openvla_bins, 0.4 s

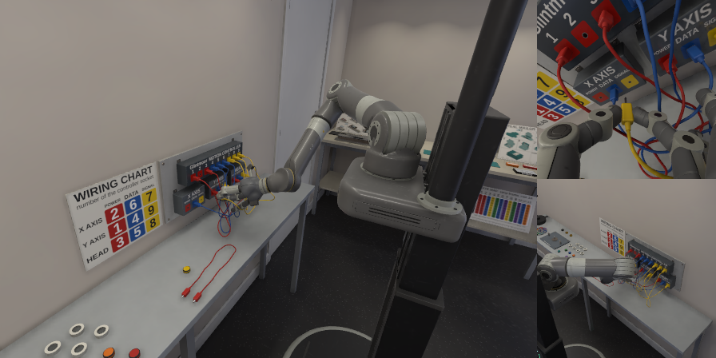R -183 73 1133, -91 25 34, 40 30 86, 8, tips 0 -16 175, 30 95 176, 0 15 177, -30 95 176. Base. Camera 1523, 6 -91 -41

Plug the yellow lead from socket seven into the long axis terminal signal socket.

94 142 146 126 127 129 0 128 128 128 128 128 128 128 128 128 128 128 128 128 128 128
